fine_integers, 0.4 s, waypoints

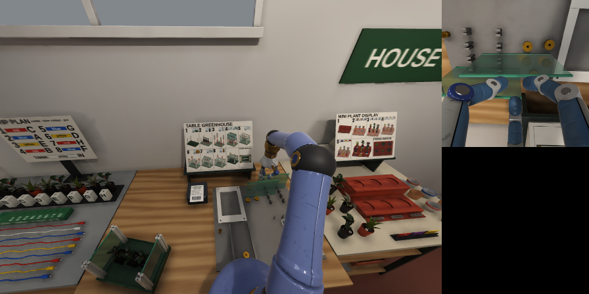R 581 -161 191, 0 -1 -100, 48 88 -1, 23, tips 0 -19 146, 17 10 147, -17 10 146. Base. Camera 27 143 805, 81 -8 -58, -9 -100 0
58066,-16140,19083,7709,30448,-97,2281,0,-1943,14647,1674,984,14652,-1686,954,14629,0,0,0

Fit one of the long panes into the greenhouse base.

57980,-15807,13895,7702,30437,-104,2291,0,-1985,14654,1660,987,14656,-1691,967,14626,3,-21,1
